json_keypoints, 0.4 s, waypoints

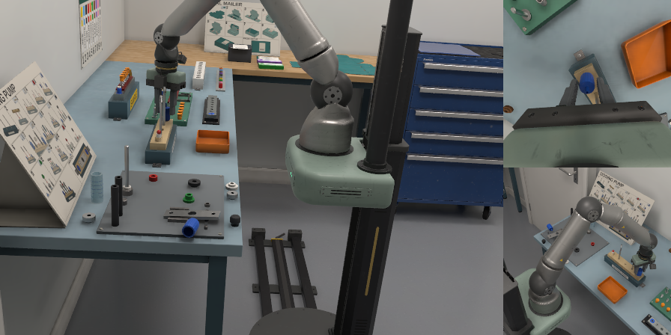R 505 -193 87, 0 0 -100, -92 38 0, 37. Base. Camera 348 1527 598, -7 -93 -37, -100 4 7
{"arm": {"points": [505.2, -192.5, 206.7, 531.2, -203.4, 86.7, 479.0, -181.7, 86.8]}, "base": [0.0, 0.0, 0.000]}

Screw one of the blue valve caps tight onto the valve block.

{"arm": {"points": [505.1, -192.6, 206.2, 529.5, -178.2, 86.2, 480.6, -206.6, 86.2]}, "base": [0.0, 0.1, 0.000]}
